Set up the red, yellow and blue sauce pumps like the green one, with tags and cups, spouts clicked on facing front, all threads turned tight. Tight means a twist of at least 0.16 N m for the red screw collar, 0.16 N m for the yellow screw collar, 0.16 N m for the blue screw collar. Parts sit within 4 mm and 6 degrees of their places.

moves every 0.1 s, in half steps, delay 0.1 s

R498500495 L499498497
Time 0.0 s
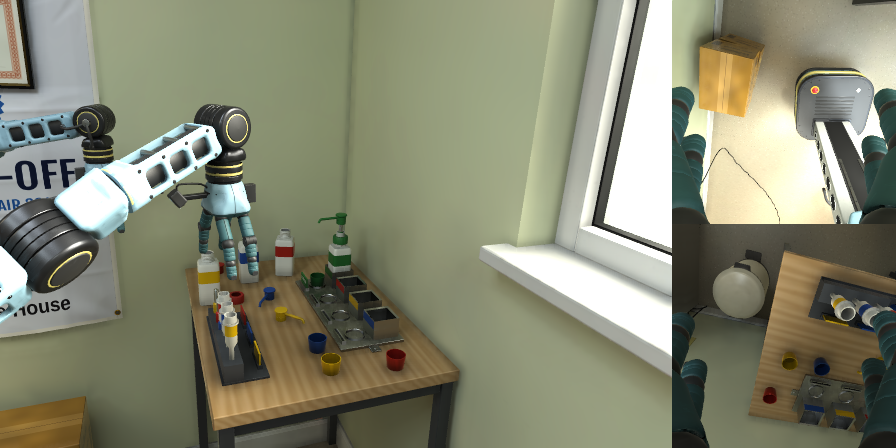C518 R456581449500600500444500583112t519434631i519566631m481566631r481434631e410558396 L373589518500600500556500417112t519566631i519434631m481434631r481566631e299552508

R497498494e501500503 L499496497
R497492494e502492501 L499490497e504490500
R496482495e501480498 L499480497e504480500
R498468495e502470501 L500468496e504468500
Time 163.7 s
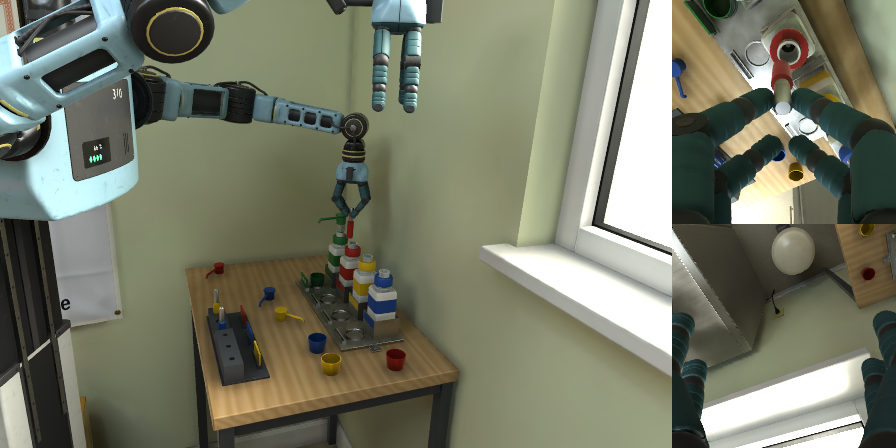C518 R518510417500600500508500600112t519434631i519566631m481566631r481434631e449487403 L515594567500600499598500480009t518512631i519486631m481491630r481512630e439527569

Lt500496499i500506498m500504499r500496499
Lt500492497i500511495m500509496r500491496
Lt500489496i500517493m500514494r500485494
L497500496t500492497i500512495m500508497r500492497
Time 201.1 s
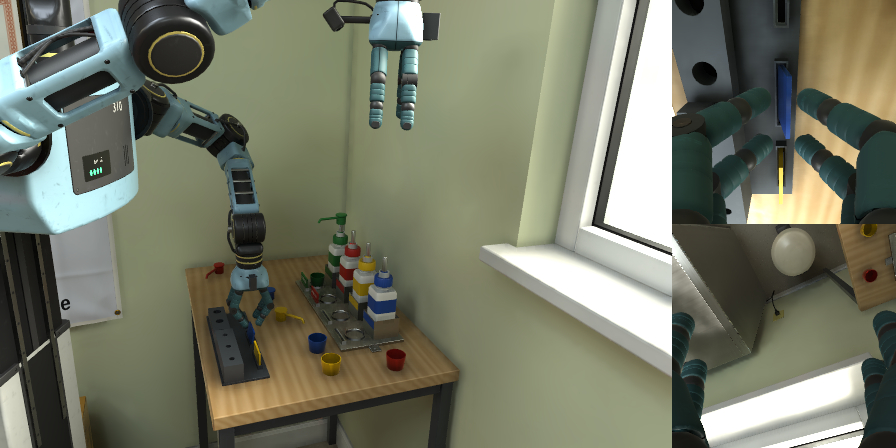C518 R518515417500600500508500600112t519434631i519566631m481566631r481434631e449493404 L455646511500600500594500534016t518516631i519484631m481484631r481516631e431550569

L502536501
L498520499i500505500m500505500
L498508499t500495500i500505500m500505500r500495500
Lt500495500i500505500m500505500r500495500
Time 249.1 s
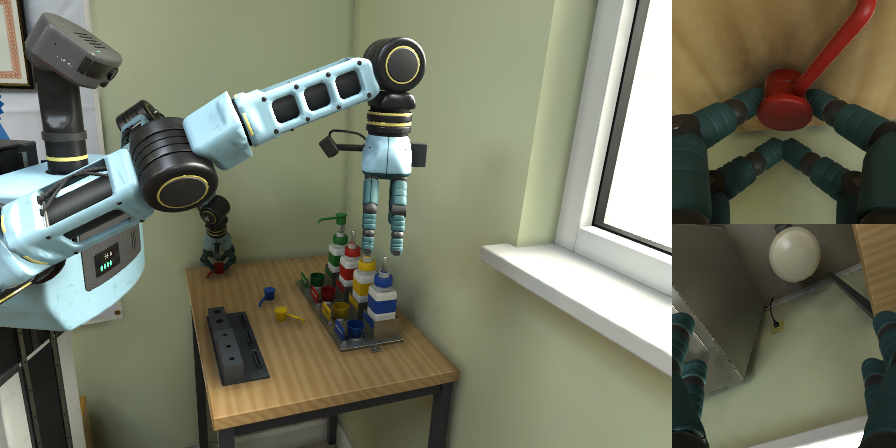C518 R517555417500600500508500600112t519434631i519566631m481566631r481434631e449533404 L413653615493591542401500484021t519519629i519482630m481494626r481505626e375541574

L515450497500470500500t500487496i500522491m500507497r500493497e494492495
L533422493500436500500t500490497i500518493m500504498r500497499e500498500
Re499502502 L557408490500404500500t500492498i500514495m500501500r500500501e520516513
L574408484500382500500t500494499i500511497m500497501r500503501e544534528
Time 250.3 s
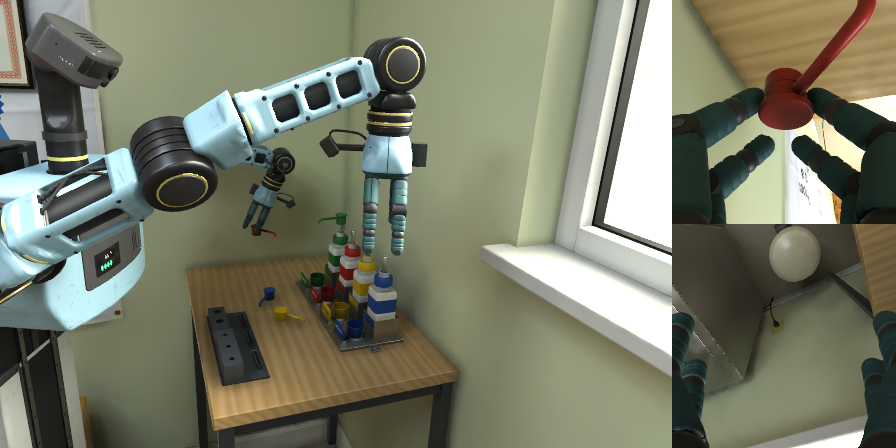C518 R518555417500600500508500600112t519434631i519566631m481566631r481434631e449532403 L444617610460591490525500403023t519520631i519481631m481487629r481512629e398557582

L547448488499416502500t500497499i500506498m500498501r500502501
L545450487500422500500t500498500i500504499m500495502r500505502e542516497
Re501504503 L548450487500420500500e539496495
L548452487500418500500i500505499m500498501r500502501e534488495
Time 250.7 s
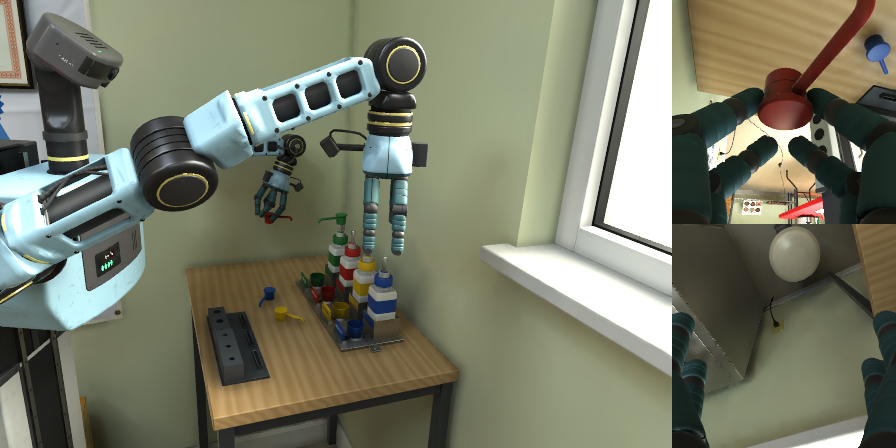C518 R518555417500600500508500600112t519434631i519566631m481566631r481434631e449532403 L452608608469591471568500426024t519521631i519481631m481486630r481513629e405560582

L553450485500408500500t500497499i500504499m500499500r500501500e526482493
Re502506505 L565444480500394500500t500498499m500499500r500501500e514462494
L574444471500380500500i500503499m500498500r500502500e498438490
L582446464501372498500i500504499m500499500r500501500e479430489
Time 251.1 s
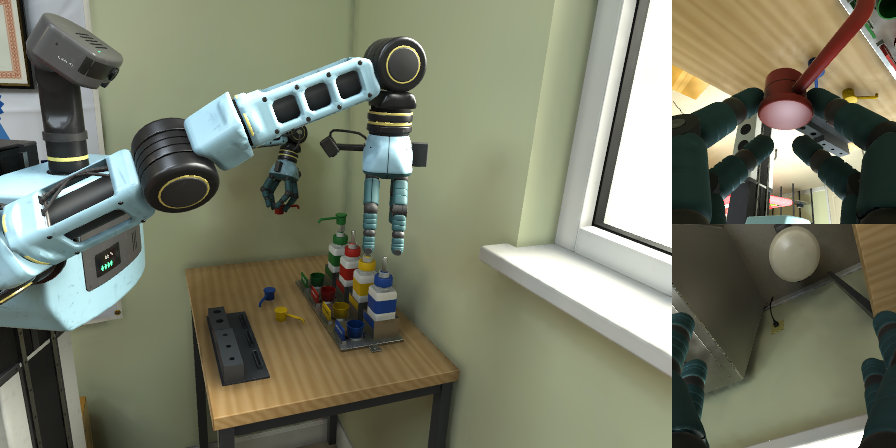C518 R518555417500600500508500600112t519434631i519566631m481566631r481434631e449533404 L462600606487591460596500471024t519521631i519481631m481485630r481514630e408554581

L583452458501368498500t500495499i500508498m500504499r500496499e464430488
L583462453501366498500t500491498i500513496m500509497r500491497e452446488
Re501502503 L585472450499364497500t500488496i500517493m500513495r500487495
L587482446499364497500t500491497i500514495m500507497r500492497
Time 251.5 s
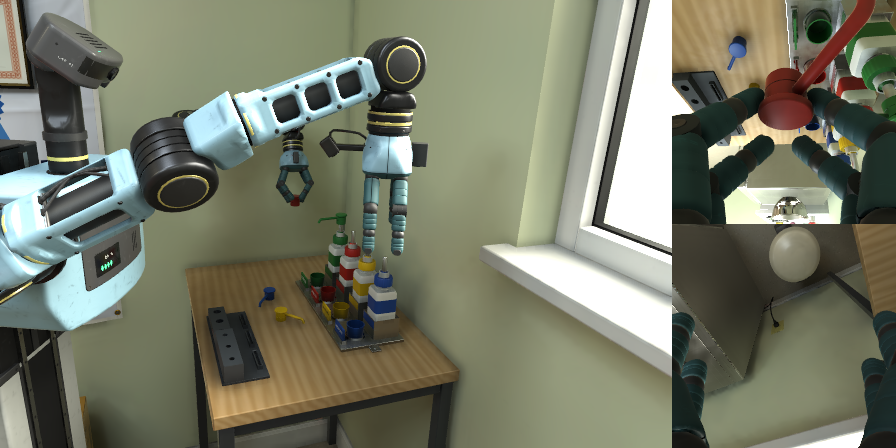C518 R518555417500600500508500600112t519434631i519566631m481566631r481434631e449533404 L477593599517591463591501542023t519520631i519481631m481489629r481510629e402543579

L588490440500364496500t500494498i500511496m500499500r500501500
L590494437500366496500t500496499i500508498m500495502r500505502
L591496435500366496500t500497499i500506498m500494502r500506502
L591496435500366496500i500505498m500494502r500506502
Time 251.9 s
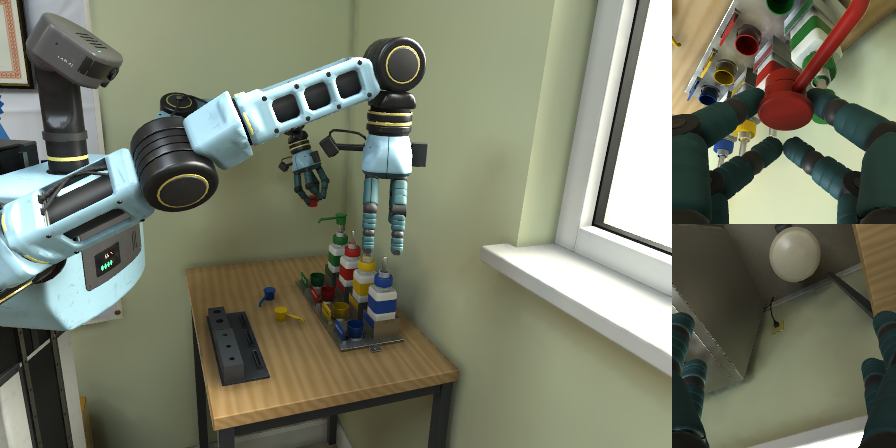C518 R518555417500600500508500600112t519434631i519566631m481566631r481434631e449533404 L493591591538591486536500593023t519521631i519481631m481490628r481509628e400530573

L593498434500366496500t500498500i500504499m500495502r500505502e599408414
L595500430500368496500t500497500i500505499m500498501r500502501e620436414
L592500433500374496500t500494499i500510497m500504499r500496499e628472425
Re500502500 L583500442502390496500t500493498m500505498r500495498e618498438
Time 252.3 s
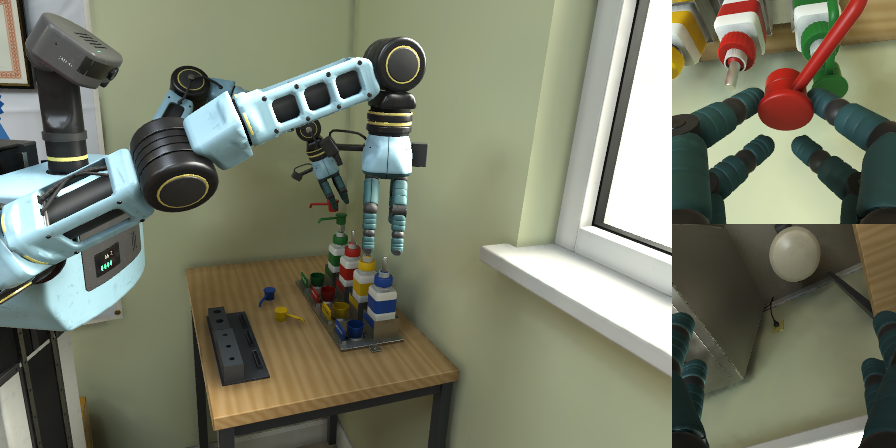C518 R518555417500600500508500600112t519434631i519566631m481566631r481434631e449533404 L509591581537591516462499592024t519521631i519481631m481485630r481514630e418518559

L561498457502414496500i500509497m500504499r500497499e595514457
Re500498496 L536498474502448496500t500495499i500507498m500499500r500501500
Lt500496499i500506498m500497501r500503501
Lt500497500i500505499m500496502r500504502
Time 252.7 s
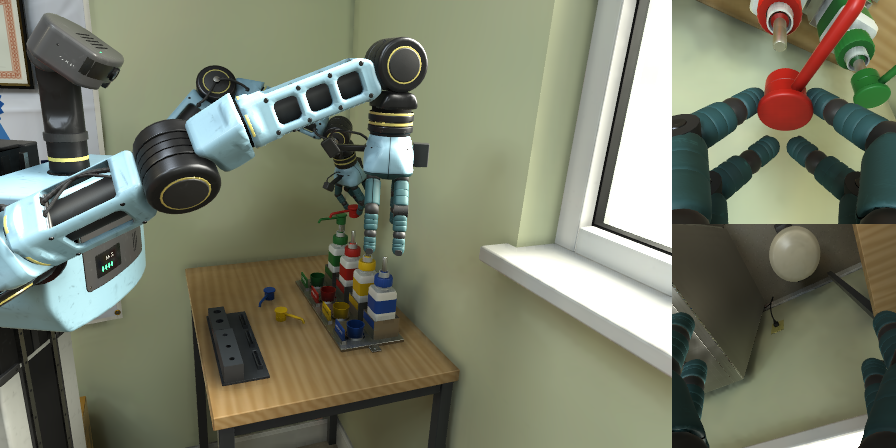C518 R518556417500600500508500600112t519434631i519566631m481566631r481434631e449533404 L519592575527591532425499566023t519521631i519481631m481489629r481510629e430519553

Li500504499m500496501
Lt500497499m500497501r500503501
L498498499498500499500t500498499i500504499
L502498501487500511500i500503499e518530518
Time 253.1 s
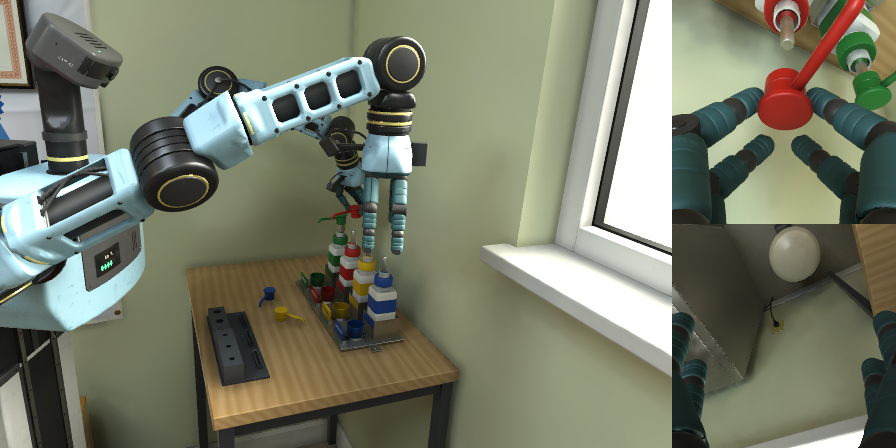C518 R518555417500600500508500600112t519434631i519566631m481566631r481434631e449532404 L519591575527591533424500565024t519521631i519480631m481485630r481514630e430519553

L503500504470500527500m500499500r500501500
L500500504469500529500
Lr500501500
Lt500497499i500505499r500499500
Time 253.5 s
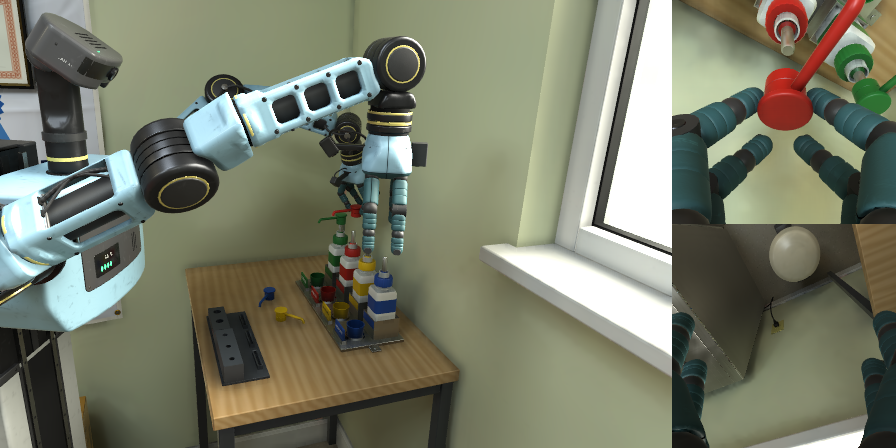C518 R518555417500600500508500600112t519434631i519566631m481566631r481434631e449533404 L519592575516597520424499565025t519521631i519480631m481484630r481515630e435526556

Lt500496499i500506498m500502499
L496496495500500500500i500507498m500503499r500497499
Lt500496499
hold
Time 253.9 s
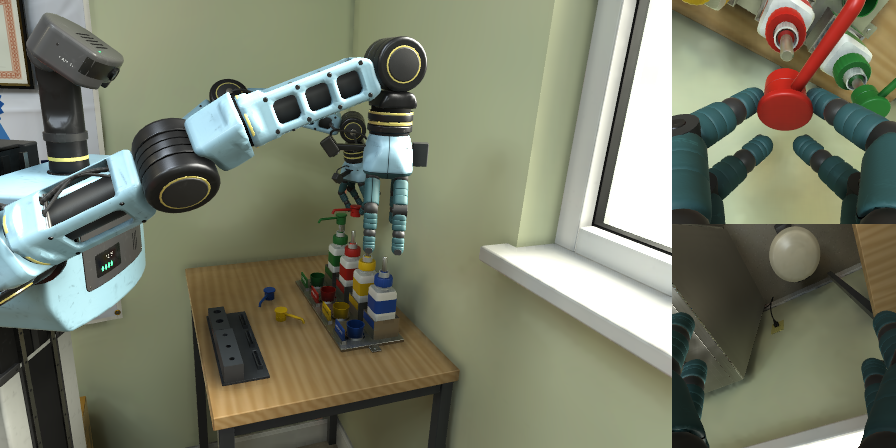C518 R518555417500600500508500600112t519434631i519566631m481566631r481434631e449533404 L519592575514597518424499565024t519521631i519481631m481485630r481514630e436526556

Li500506498m500500501r500500501
L496506498t500497500i500505499m500499501r500501501
L495526497500502500500i500504499m500498501r500502501
L493546496498502499500t500498499e504520514
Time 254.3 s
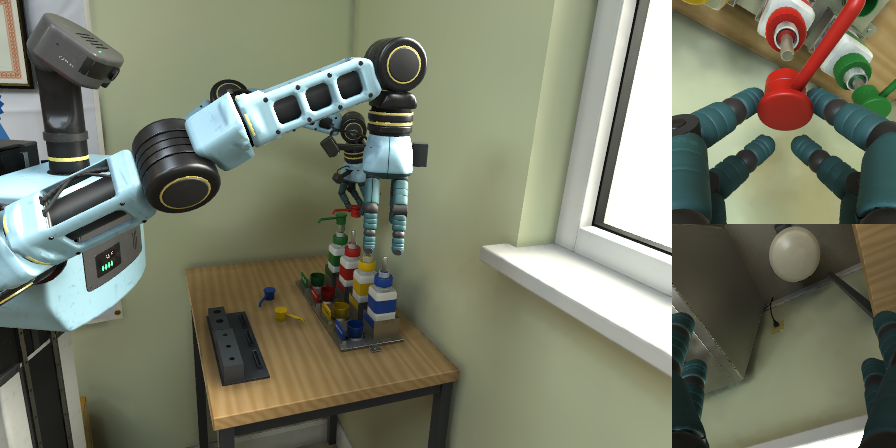C518 R518555417500600500508500600112t519434631i519566631m481566631r481434631e449533404 L519592575514597518424499565024t519521631i519481631m481485630r481514630e436527556

L493556496t500498499m500498500r500502500
L495554497i500503499
L494544499
L495532497i500504499
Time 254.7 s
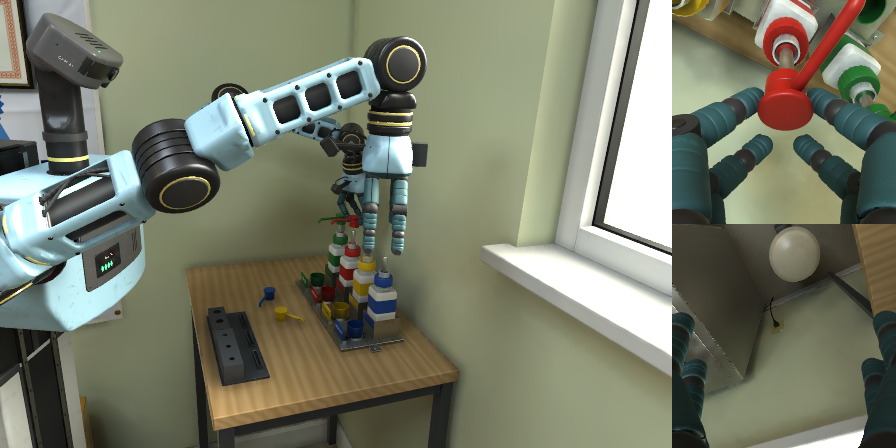C518 R518555417500600500508500600112t519434631i519566631m481566631r481434631e449533404 L519601575514597517424500566025t519521631i519480631m481484630r481515630e436530558

Lt500495499i500507498m500503499r500497499
Lt500494498i500509497m500505498r500495498
L496500498i500510497r500495498
Lt500495499i501508498m500502500r500498500
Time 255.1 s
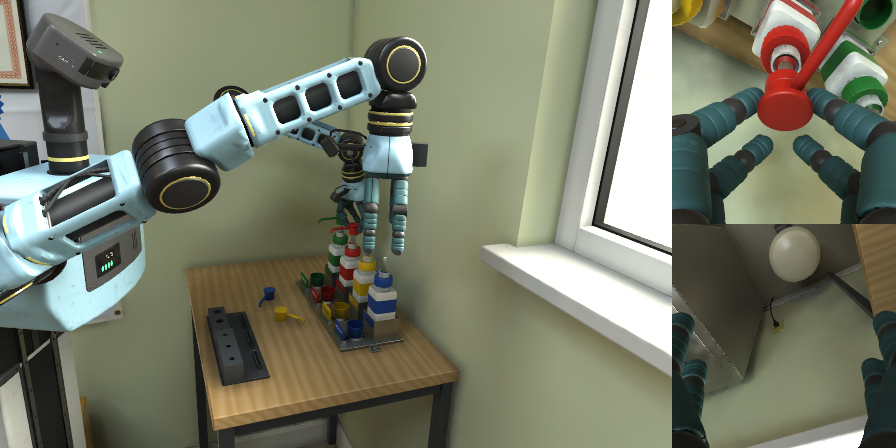C518 R518555417500600500508500600112t519434631i519566631m481566631r481434631e449533404 L519605575514597517424500565023t519520631i519481631m481486629r481513629e436530559

Lt500496499i501507498
Lt500497500i500506499m500499501r500501501
Lt500499500i500502500r500501500
L496496498t500501500i500499500m500500499r500500499
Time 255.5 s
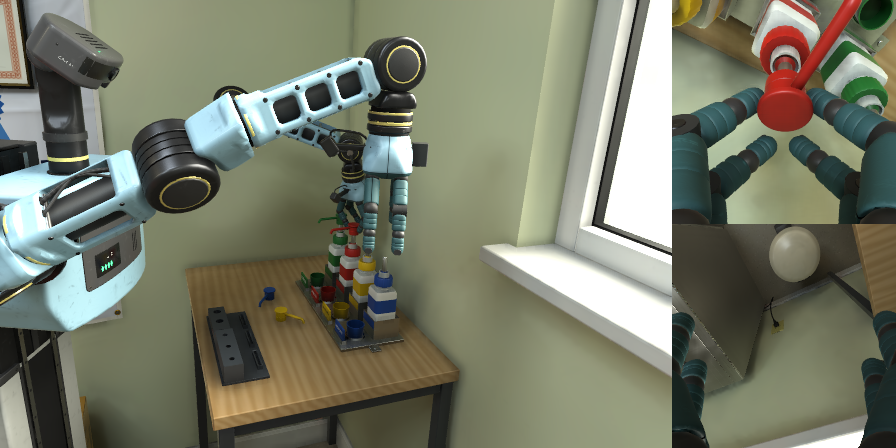C518 R518555417500600500508500600112t519434631i519566631m481566631r481434631e449533404 L518605575514597517424500565024t519521631i519481631m481487630r481512630e436530559

Lt500502499i500497499m500498499r500502499
L496496498t500504500i500495500m500495500r500505500
Lt500508500i500492500m500488501r500513501
Lt500505500i500494500m500488502r500513502
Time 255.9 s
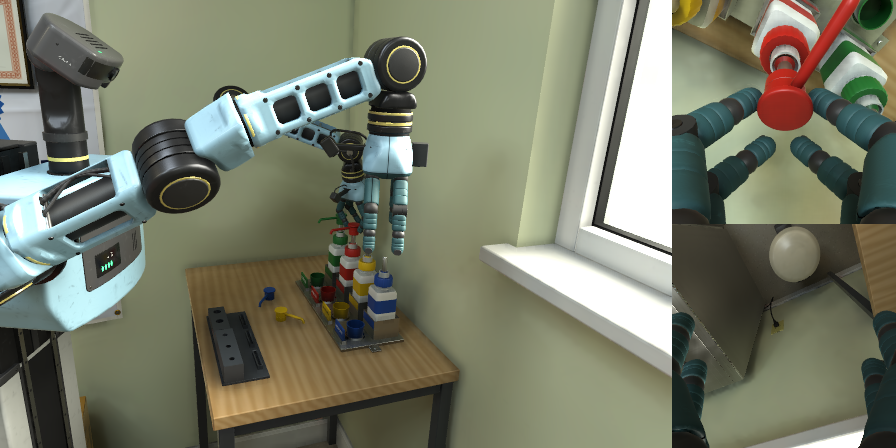C518 R518555417500600500508500600112t519434631i519566631m481566631r481434631e449533404 L518604575514597517424500565030t519524631i519477631m481485629r481515629e436530559

L499490497m500490502r500511502
L499480497m500494501
L498472499493500505500
L499468502484500514500m500498500r500502500
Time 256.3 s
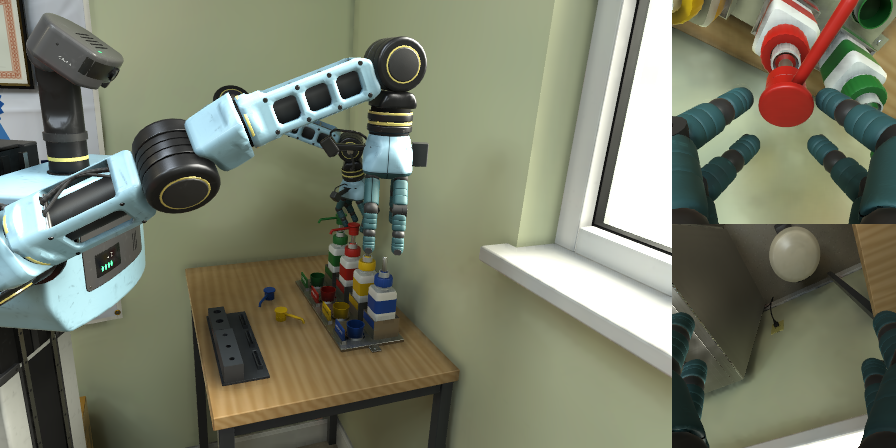C518 R518555417500600500508500600112t519434631i519566631m481566631r481434631e449533404 L519603575514597517424500566039t519528631i519472631m481474631r481526631e436530558

L500474504475500521500
L501484503471500525500t500497500i500503500m500503500r500496500
L500496500476500519500t500495500i500505500m500505500r500495500
Lr500495500
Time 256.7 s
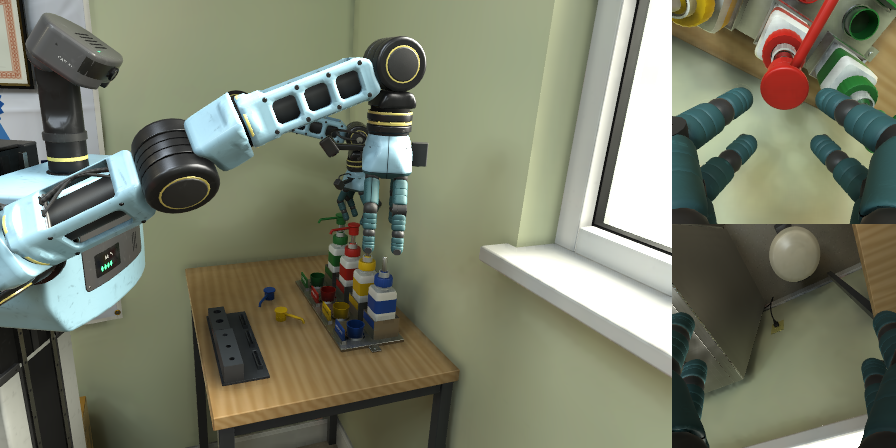C518 R518555417500600500508500600112t519434631i519566631m481566631r481434631e449533404 L519599575503600504424500565037t519527631i519473631m481474631r481526631e443536556

Lt500495500i500505500m500504500r500495500
L495498497t500496500i500505500m500504500r500495500
Lt500496500i500505500m500504500r500495500
Lt500496500i500505500m500504500r500495500
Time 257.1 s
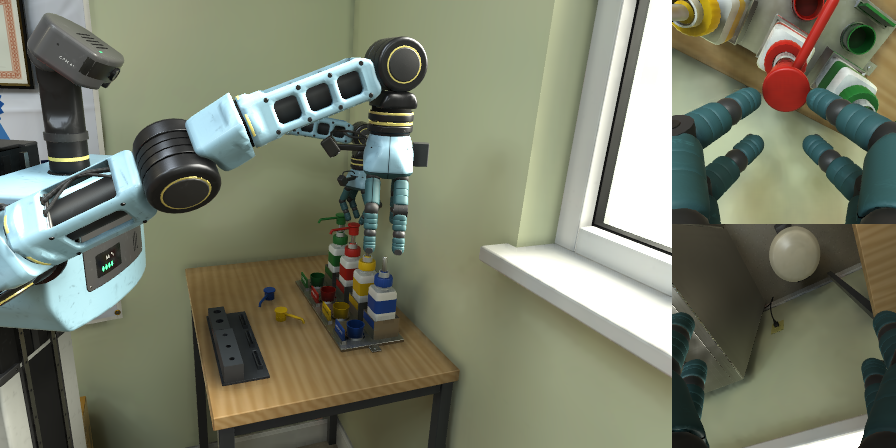C518 R518555417500600500508500600112t519434631i519566631m481566631r481434631e449533404 L519599575500600500424500566026t519521631i519479631m481479631r481520631e444537556

Lt500496500i500505500m500504500r500495500
Lt500496500i500504500m500504500r500495500
Lt500496500i500505500m500504500r500495500
Lt500496500i500504500m500504500r500495500
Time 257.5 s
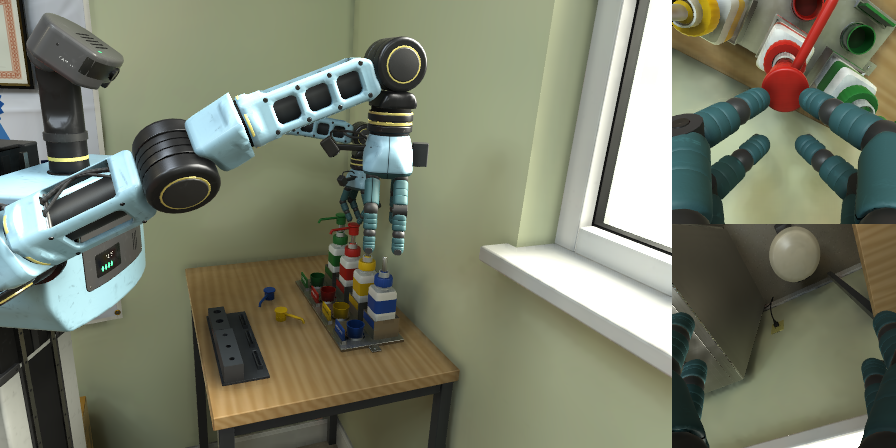C518 R518555417500600500508500600112t519434631i519566631m481566631r481434631e449533404 L519600575500600500424500565016t519516631i519484631m481483631r481515631e444537556

Lt500496500i500504500m500504500r500495500
L496500498t500496500i500505500m500504500r500495500
L496506498t500496500m500499500r500495500
L496512498t500496500i500505500r500495500
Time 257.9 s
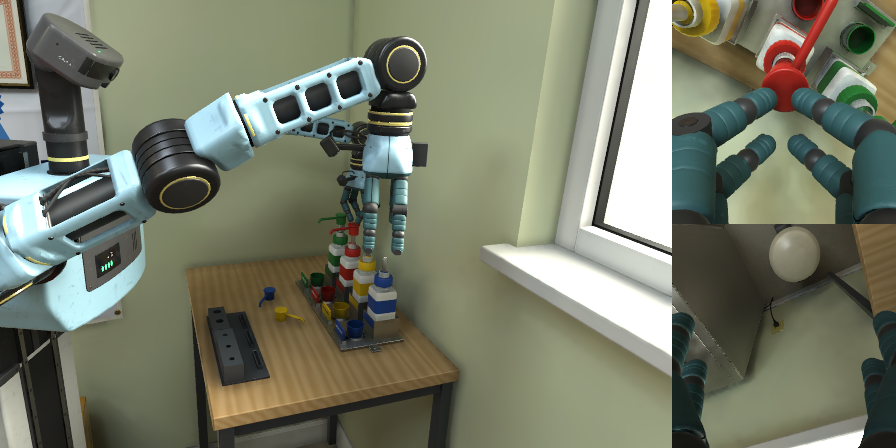C518 R518555417500600500508500600112t519434631i519566631m481566631r481434631e449533404 L519600575500600500424500565006t519511631i519489631m481487631r481509631e444537556

L496518498t500496500i500505500r500496500
L496524498t500496500r500497500
L496530498t500495500i500504500
L500536500t500490495i500515492m500517493r500483491
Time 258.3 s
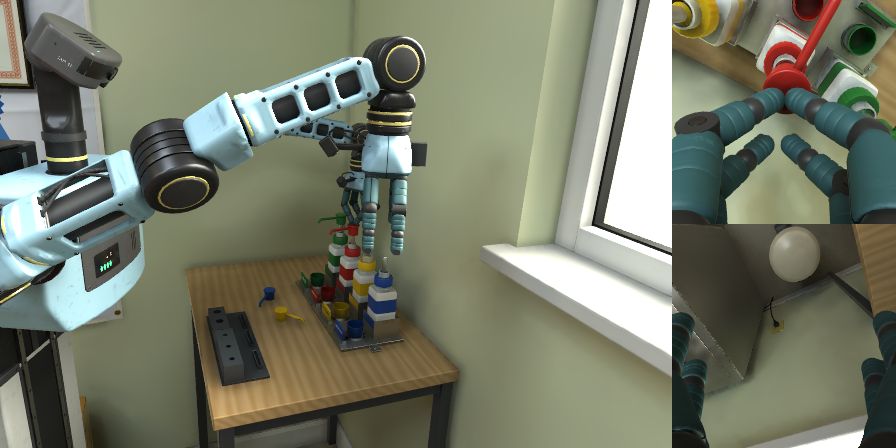C518 R517555416500600500508500600112t519434631i519566631m481566631r481434631e449533404 L518601575501600500424501566000t519507630i519494630m481485631r481505631e445538556

L501536503t500477485i500535474m500538476r500464472
Lt500467473i500546452m500547456r500456451
Lt500468473i500545452m500545455r500458451
L499532506t500468474i500544453
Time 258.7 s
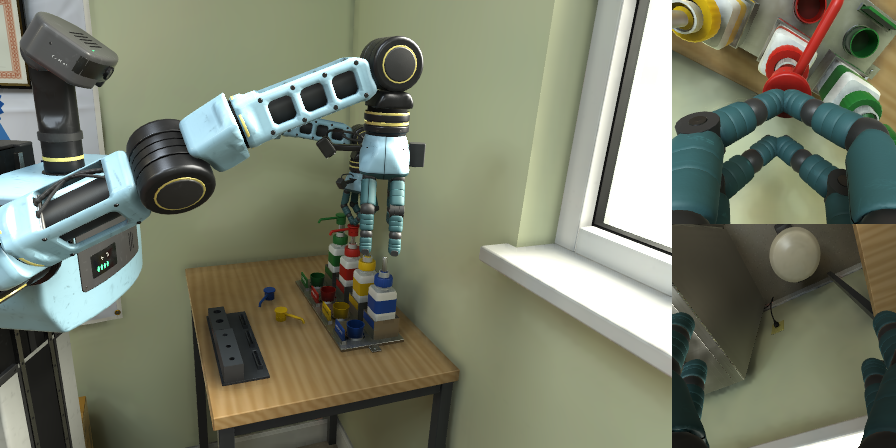C518 R517555416500600500508500600112t519434631i519566631m481566631r481434631e449533404 L519601574501600499424501566000t518504628i519495629m481491629r481499629e445539556

Lt500504503i500497503m500498502r500505502
Lt500501503i500499503m500501502
hold
Lm500504500
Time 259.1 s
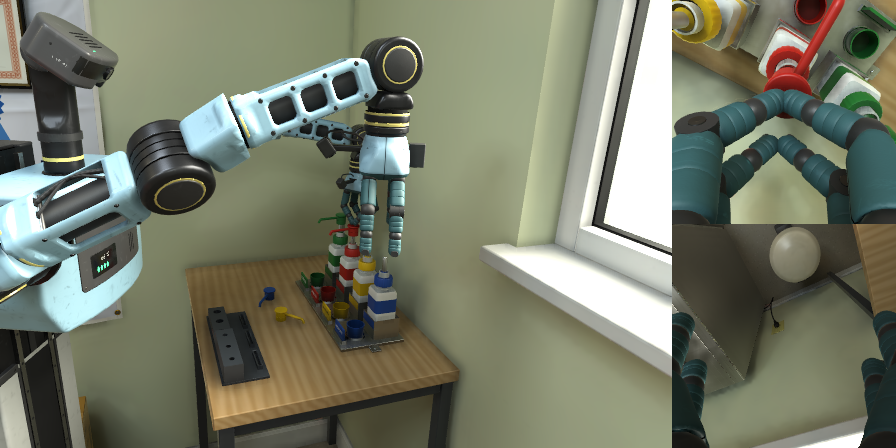C518 R517555416500600500508500600112t519434631i519566631m481566631r481434631e449533404 L518601574501600499424501566000t518504629i519494629m481490631r481504631e445538556

L501518507t500500502i500501502m500505500
L501494507t500502502i500499502m500503500r500502500
L484472510502520501500t500518502i500483502m500488500r500516500
L455454513503552499500t500526501i500474501m500478500r500524500
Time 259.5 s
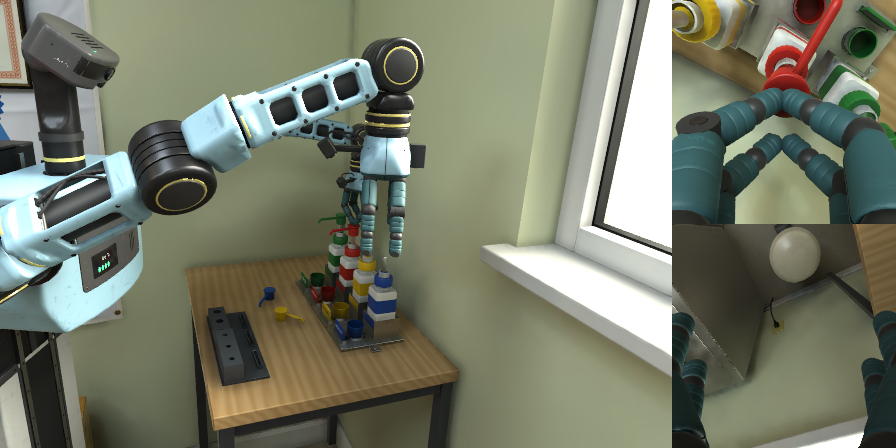C518 R518556416500600500508500600112t519434631i519566631m481566631r481434631e449534404 L519600575500600499426500567001t518508631i519491631m481490632r481508631e445538556

L417452513503586499500i500478500
L383468511501610498500t500512499i500487499m500487499e383480576
Re500498496 L368500505500624500500i500496499e374512585
L370528502499632502500
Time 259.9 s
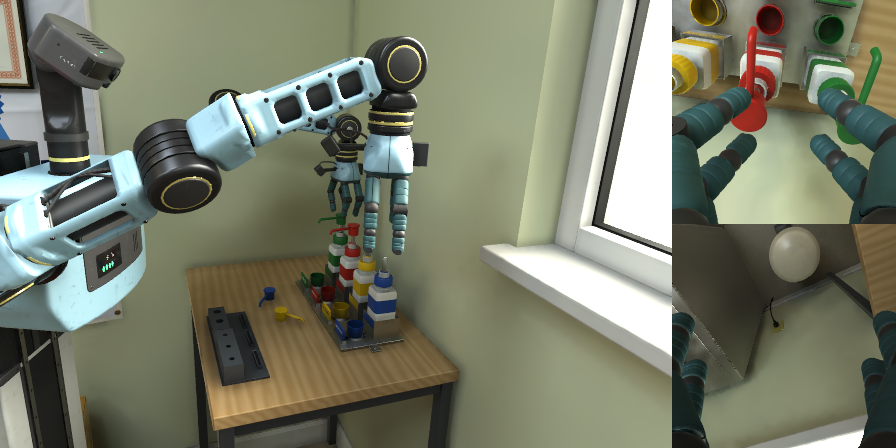C518 R517555417500600500508500600112t519434631i519566631m481566631r481434631e449533404 L503595578501600500470500596044t518530631i519470631m481471631r481529632e427533567

L378552497501634503500
L387568488501634503500
L392586477501636503500
L397602468501636503500
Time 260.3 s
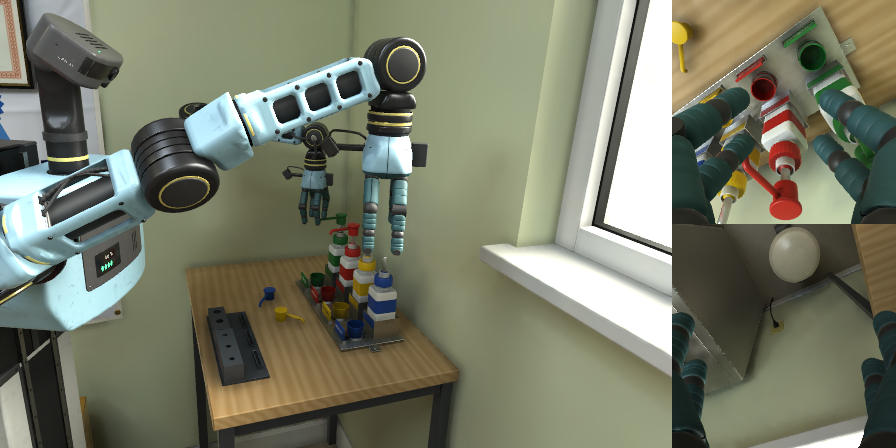C518 R518555417500600500508500600112t519434631i519566631m481566631r481434631e449533404 L485605577501600500544499590044t518530631i519470631m481470631r481530631e407544578

L400616463501634503500
L406626460501628503500
L413634459499624502500
L418636459499622502500
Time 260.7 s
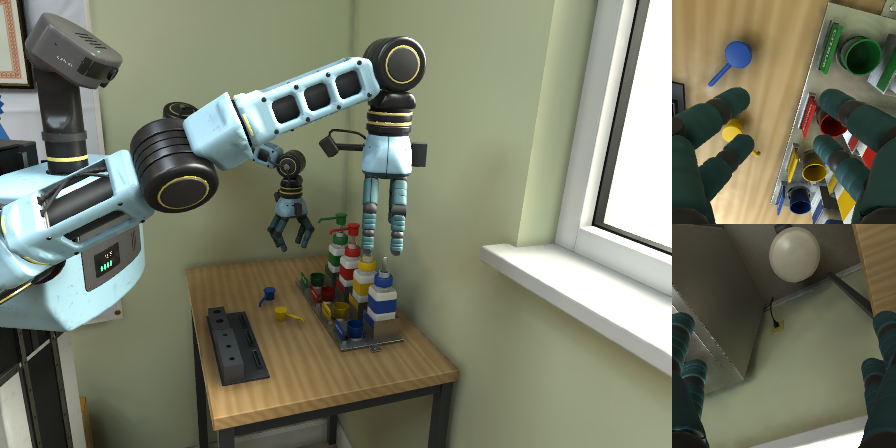C518 R517555416500600500508500600112t519434631i519566631m481566631r481434631e449533404 L470625571500600501593499537044t518530631i519470631m481470631r481530631e398542578

L423626462499612502500
L434606467499598502500
L452574475500570500500
L472540485500540500500
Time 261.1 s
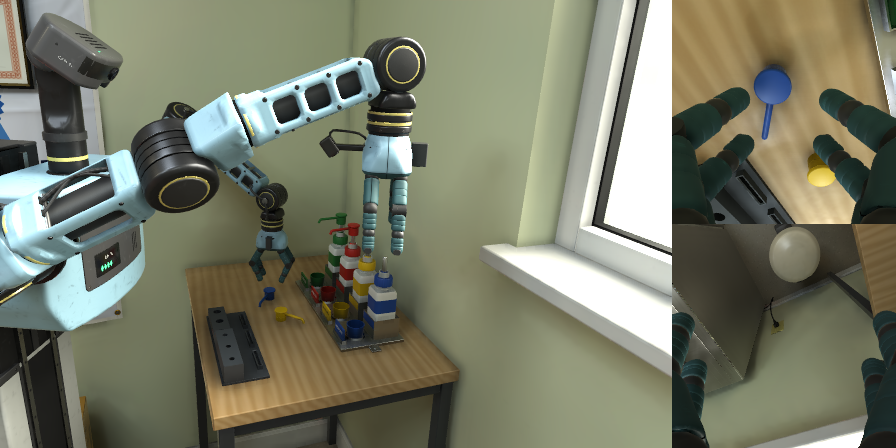C518 R518555417500600500508500600112t519434631i519566631m481566631r481434631e449533404 L459644566500600500598500480044t518530631i519470631m481470631r481530631e399543579

hold
hold
hold
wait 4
L500500500
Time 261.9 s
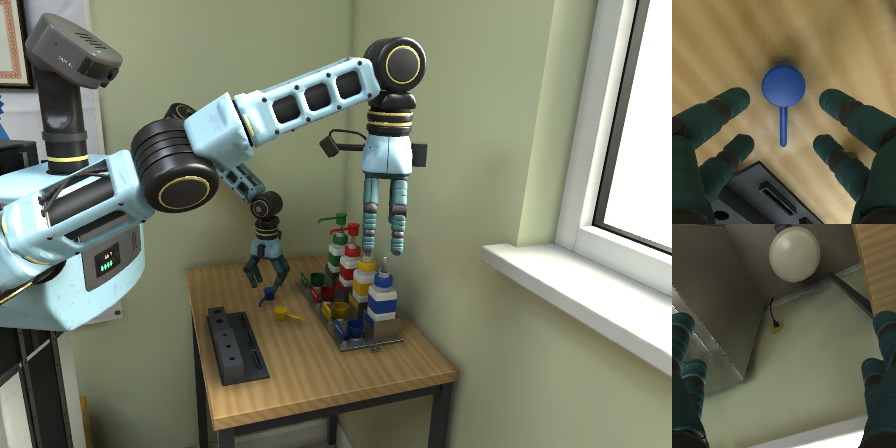C518 R518555417500600500508500600112t519434631i519566631m481566631r481434631e449533404 L457646565500600500596500473044t518530631i519470631m481470631r481530631e399543579

hold
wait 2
L496500498
L495516497
L496534495
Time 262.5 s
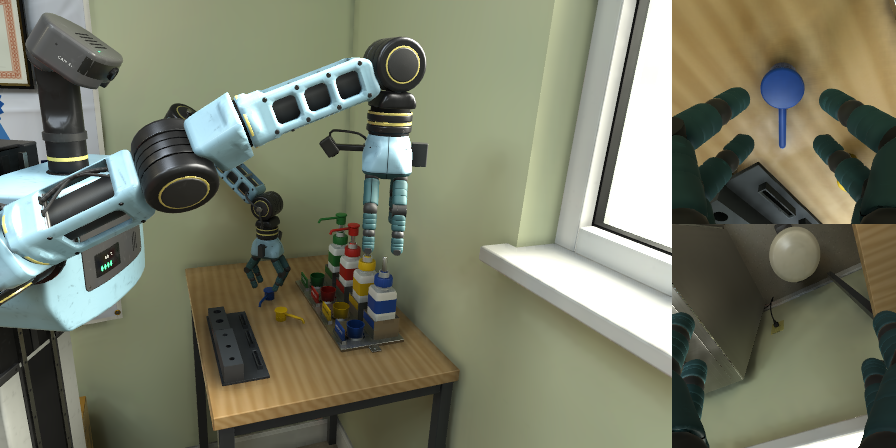C518 R518555417500600500508500600112t519434631i519566631m481566631r481434631e449533404 L458646566500600500596500473044t518530631i519470631m481470631r481530631e399544579

L496548495
L496546498t500494500i500506500m500506500r500494500
L496534498t500489500i500511500m500510500
L496518498i500507500m500507500
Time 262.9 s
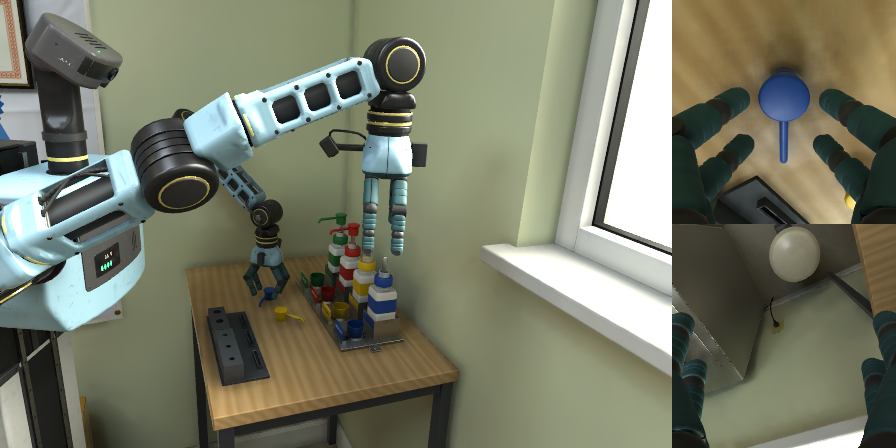C518 R518555417500600500508500600112t519434631i519566631m481566631r481434631e449533404 L457654565500600500596500473039t518528631i519472631m481472631r481528631e402548580

L496508498t500495500i500505500m500505500r500494500
Lt500497499i500506498m500506498r500493498
Lt500485494i500525490m500525490r500474490
Lt500474487i500540477m500539477r500461477
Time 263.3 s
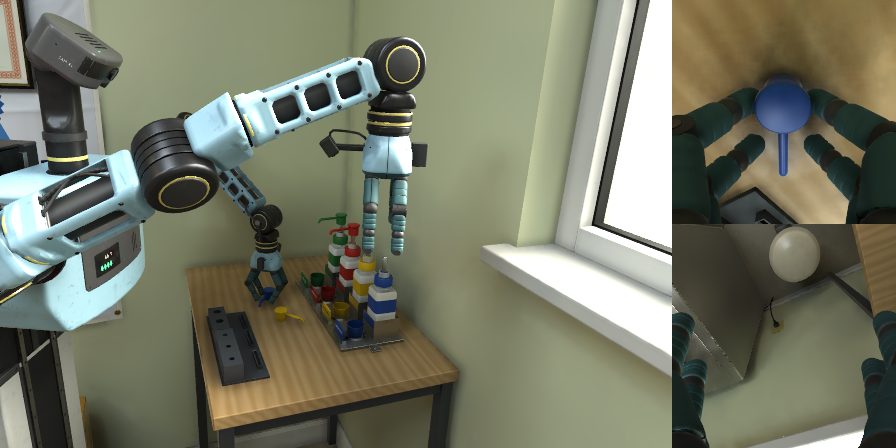C518 R518555417500600500508500600112t519434631i519566631m481566631r481434631e449533404 L457655565500600500596500473025t518520631i519479631m481481630r481520631e402549580

Lt500472485i500541474m500536476r500464476
Lt500477489i500535480m500522487r500478487
Lt500481492i500531484m500517491r500483491
Lt500483493i500528486m500514493r500486493
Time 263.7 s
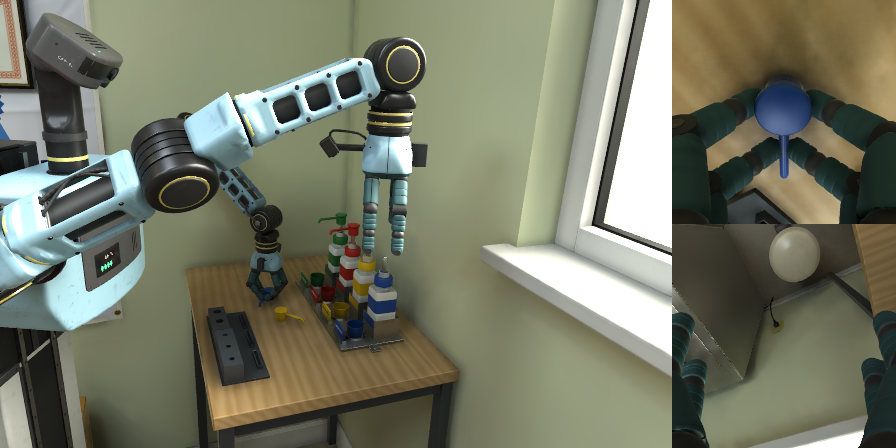C518 R518555417500600500508500600112t519434631i519566631m481566631r481434631e449533404 L457655565500600500596500473021t518518629i519481630m481492626r481509627e402549580

Lt500485494i500526488m500512494r500488495
L498496499t500486495i500525489m500511495r500490495
L498490499i500523490m500510496r500491496
L499476497500502500500t500487495i500522490m500508496r500492496
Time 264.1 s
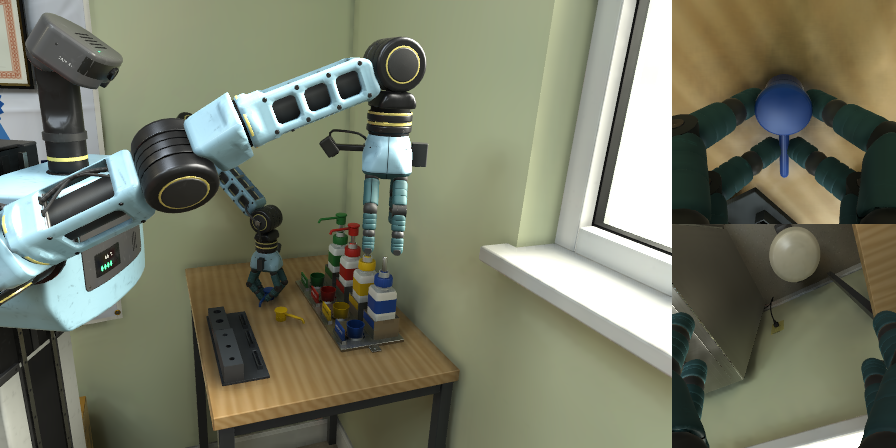C518 R518555417500600500508500600112t519434631i519566631m481566631r481434631e449533404 L457655565500600500596500473022t518519630i519481630m481491627r481509627e402549580

L506438492500508500500t500488496i500521491m500508497r500493497
L521400486500514500500i500520492m500507497
L548376469500524500500r500494497
L575374451500534500500t500489496i500519492m500506497
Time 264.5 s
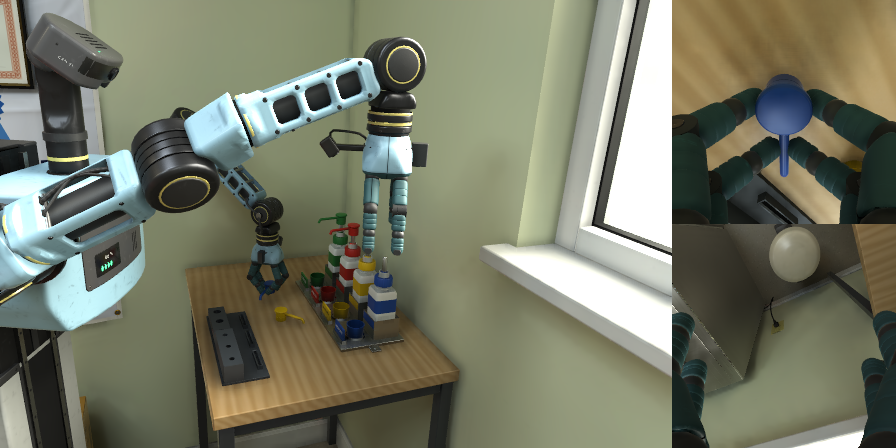C518 R518555417500600500508500600112t519434631i519566631m481566631r481434631e449533404 L459645564500600500595500469022t518519630i519481630m481491627r481510627e399543579

L601386436500542500500i500519493r500495498
L620400427500548500500
L628410425498548499500
L629416426498546499500e637726468
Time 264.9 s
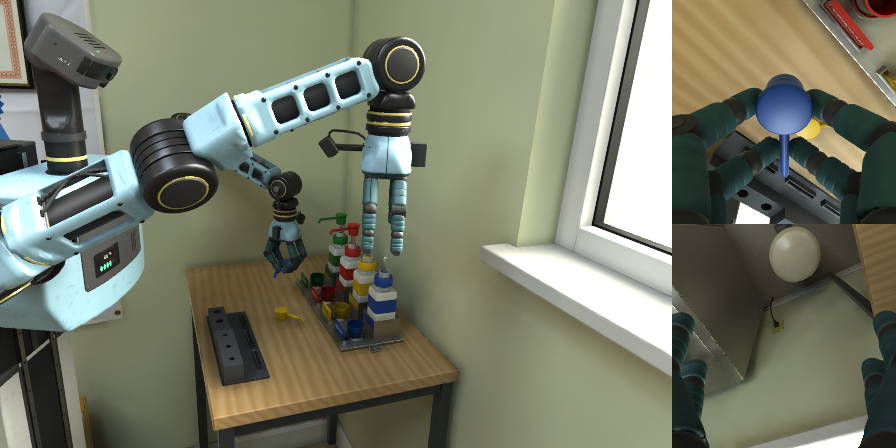C518 R518555417500600500508500600112t519434631i519566631m481566631r481434631e449533404 L476627554500600501585501447022t518519630i519481630m481491627r481510627e408561582

L629418423497546501500e659672434
L630416417500548500500e669584415
L631412411503550499500e665506410
Re502506505 L631410411503550499500e648456408
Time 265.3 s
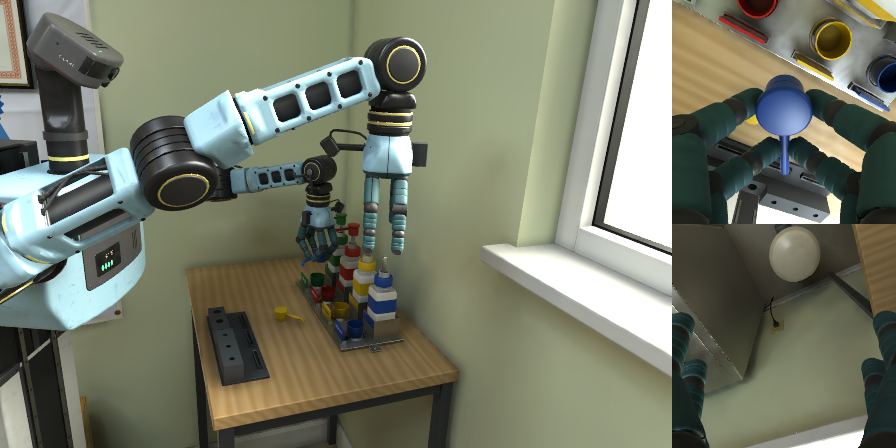C518 R518555417500600500508500600112t519434631i519566631m481566631r481434631e449532403 L497614543499600499568500427022t518519630i519481630m481491627r481510628e433581571

L631410415501550498500e632424404
L628414420502548496500e617404397
L614422429502542496500e594402394
L594432441503536495500e571412399
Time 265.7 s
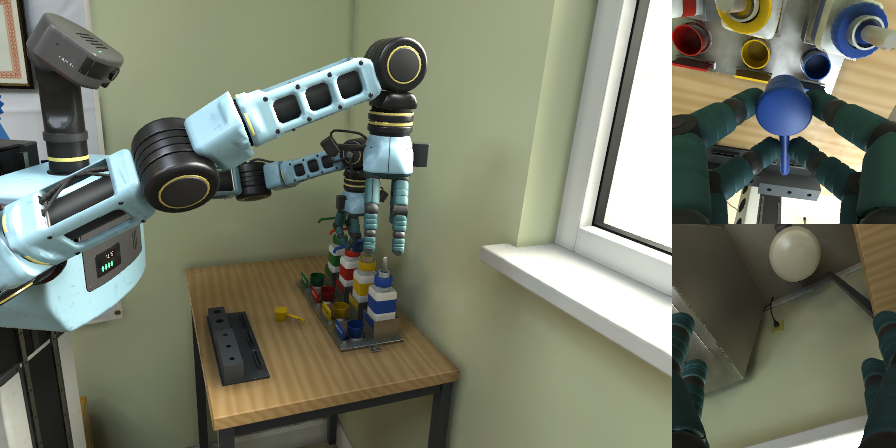C518 R518555417500600500508500600112t519434631i519566631m481566631r481434631e449533404 L518601529498600499545500411022t518519630i519481630m481491627r481510628e453568555

Re501502498 L561454462e544440428
L531474480
hold
hold
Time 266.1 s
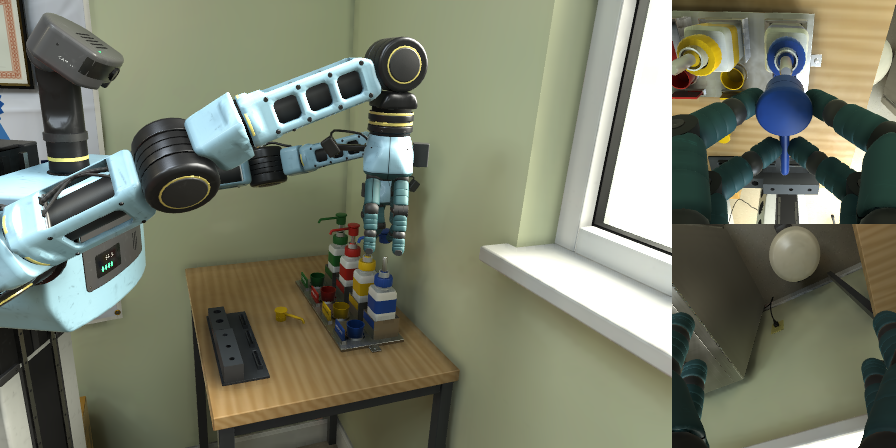C518 R518555417500600500508500600112t519434631i519566631m481566631r481434631e449532404 L528593523499600500534500406022t518519630i519481630m481491627r481510628e459561546

hold
L497498496
hold
hold
